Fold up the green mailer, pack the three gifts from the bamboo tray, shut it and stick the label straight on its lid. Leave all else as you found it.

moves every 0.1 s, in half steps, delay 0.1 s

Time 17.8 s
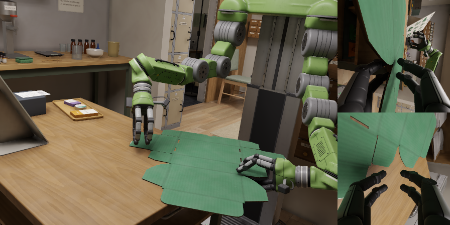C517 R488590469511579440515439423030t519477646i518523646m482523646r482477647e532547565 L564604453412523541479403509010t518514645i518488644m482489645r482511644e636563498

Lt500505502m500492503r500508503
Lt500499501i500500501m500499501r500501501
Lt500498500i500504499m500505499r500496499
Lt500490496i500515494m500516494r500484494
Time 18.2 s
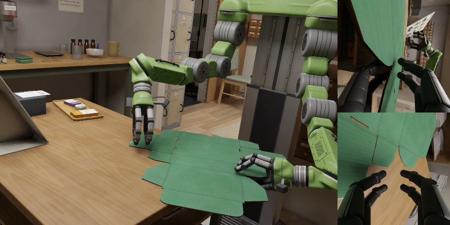C517 R488590469511579440515439423030t519477646i518523646m482523646r482477647e532547565 L564604453412523541479403509015t518516646i518484646m482484647r482516647e636564499

Lt500498499i500502499m500503499r500497499
Lt500494498i500508497m500508497r500492497
Lt500489495i500515493m500516492r500484492
Lt500481490i500526485m500527484r500473484
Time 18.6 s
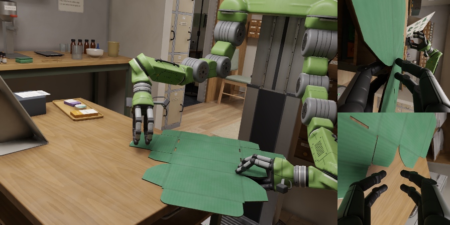C517 R488590469511579440515439423030t519477646i518523646m482523646r482477647e532547565 L564604453412522541479403509003t518510644i518491644m482492644r482509644e636564499

Lt500484491i500524486m500525485r500475485
Lt500485492r500476486
Lt500485492i500524486
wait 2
R502498522498506499500 L503488503481502503500
R504498543498510499500 L504480501463502507500
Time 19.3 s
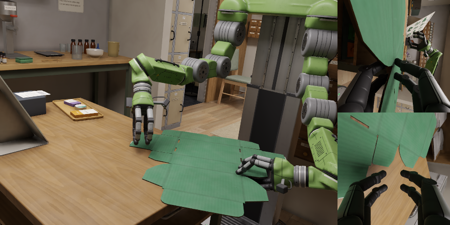C517 R488590469511579440515439423030t519477646i518523646m482523646r482477647e532547565 L564604453412522541480403509000t518507643i518494643m482494644r482507643e636564499

R508498555498512499500 L503474503451502508500
R506496554497512501500 L499474504451504508500
R506498554497512501500 L492478499453510509500
R505500552498512499500 L485482494455516510500i500526484r500475485
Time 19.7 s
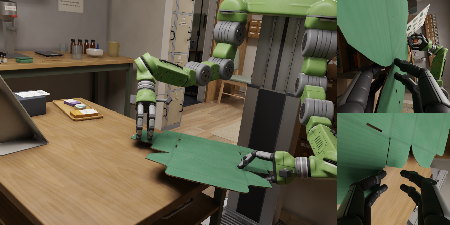C517 R489589479506578438509437423030t519477646i518523646m482523646r482477647e537553573 L564599453411529535485408537000t518506643i518493644m482494644r482507644e637566505

R504500549498512499500 L480482490457522511500
R504500549498512499500 L477484488458524513500
R508500551498512499500 L477484488457526515500
R507498552496512499500 L477486488459526516500
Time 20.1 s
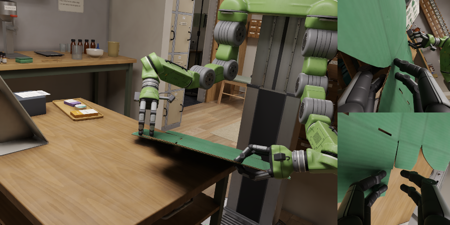C517 R489589489501577436502436423030t519477646i518523646m482523646r482477647e543558582 L560596451413532538499423563000t518506643i518492644m482496644r482510644e635564501

R505498552498512499500 L478488491459526516500
R505498552498512499500 L479490494460526518500t500488493i500527483m500520486
R505500552498512499500 L483490495459526520500
R508500551497512501500 L486490498461524523500
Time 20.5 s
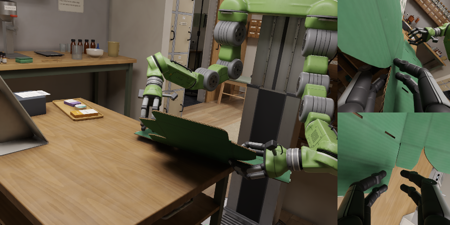C517 R490589499495576435495435425030t519477646i518523646m482523646r482477647e549561590 L556593449417533545521443580000t519505643i518492644m482497643r482511644e631561494

R507500548497512501500 L490492503461520523500
R506502543498512499500 L495494507464516524500
R503510529 L499494508467512523500
R502520516 L503496508472508521500t500488494m500519488r500471484
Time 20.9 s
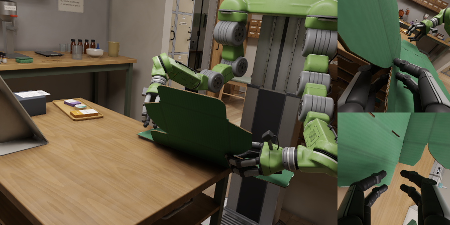C517 R491589509489574434488433427030t519477646i518523646m482523646r482477647e556563598 L553591449418531549540469586000t519505643i518492644m482497643r482510644e629560491

R501528507 L504500506481504514500
R501528503 L504502506488502508500
R499528502 L509500510481502516500r500470483
R501528503 L515498517467506528500
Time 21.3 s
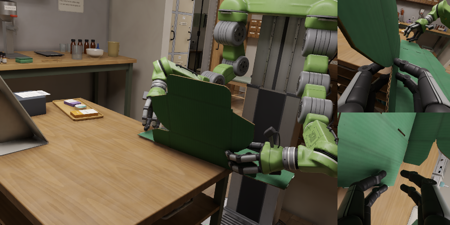C517 R492594511489574434487433427030t519477646i518523646m482523646r482477647e557565599 L554591450417529547545485588000t519506643i518492644m482497643r482510644e630562493

R501518503r500499500 L516500519461516532500
Rt500498501 L515498517460528529500
R502508501500500500500t500496502r500495501 L514502514460534525500
Rt499495502r500494501 L514504514459536522500
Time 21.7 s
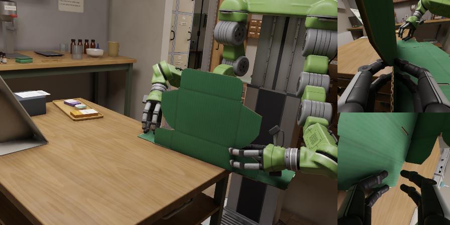C517 R492597511489574434488433427026t519481645i518523646m482523646r482481646e558566600 L556591454417524550554516583000t519506644i518493643m482496643r482510644e631565495

Rt499494502 L514506514458534520500
Rt499493502r500492501 L514506514457532517500
Rt500492503r500492502 L514508514458528513500t499486492i500525485m500518489r500470482
Rt500491503r500491502 L513510512459526510500
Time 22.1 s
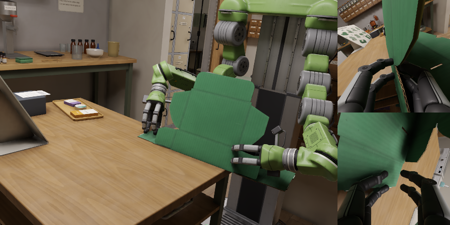C517 R492597511489574434488433427026t518481645i518523646m482523646r482481645e558566600 L559592457426530560567545559000t519507644i518493643m482497643r482510645e629562491

Rr500491503 L513510510460524508500
Rt500491502 L511510509465520507500
Rt500490502r500491502 L504502500496504500500
Rr500491502 L499494491526488493500
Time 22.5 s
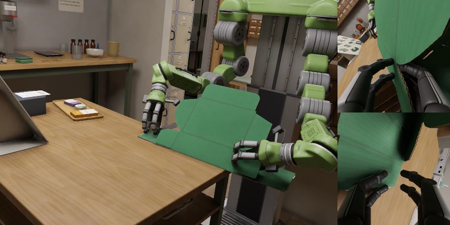C517 R492597511489574434488433427027t519480646i518523646m482523646r482479646e558566600 L561594459433541562570563534000t518508645i518493643m482496643r482510645e628563493

Rt500490502 L495490485544476487500
Rt499490502r500491502 L493490484546472486500
R500512504t499490502r500491502 L491490484545470484500
Rt500489502 L491490484543470483500
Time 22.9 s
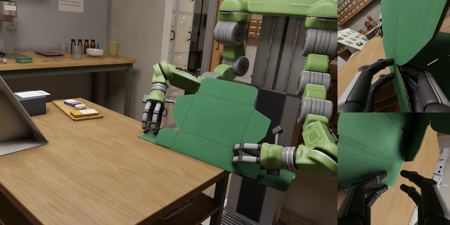C517 R492597511488574434488433427028t518479646i518523646m482523646r482478646e558566600 L559593457427531561567547557000t518507645i518494643m482496643r482509645e629562492

Rr500490502 L489492485542466480500e511516515
L489492485539466477500e510520523
Rt500489503r500490503 L487494484538468474500
L485496483537474472500
